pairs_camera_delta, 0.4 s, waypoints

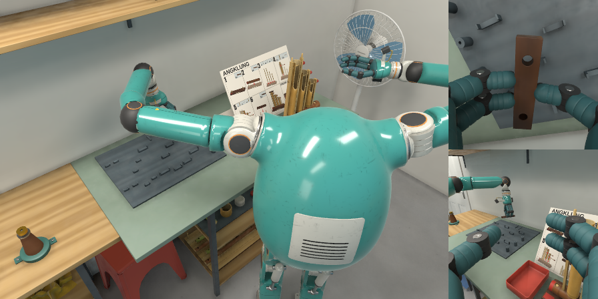R 437 -297 1177, -98 -12 16, 20 -66 73, 46, tips 0 -32 145, 12 31 147, -12 31 146. L -245 -113 1368, 24 74 63, -94 34 -4, 16, tips 0 18 129, 12 -14 130, -12 -15 130. Base. Camera 961, -2 -75 -66

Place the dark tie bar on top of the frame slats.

R: position x=+0 y=+0 z=+0 grip=-1 thumb thumb_x=+0 thumb_y=-1 thumb_z=+0 index index_x=+0 index_y=+0 index_z=-1 middle middle_x=+0 middle_y=+0 middle_z=+0 | L: position x=+138 y=-57 z=-23 rotation rx=+5.1 ry=+11.8 rz=+5.3 grip=-15 thumb thumb_x=+0 thumb_y=-5 thumb_z=-2 index index_x=+0 index_y=+4 index_z=-2 middle middle_x=+0 middle_y=+4 middle_z=-1 | base forward=+0 left=+0 turn_left=+0.0
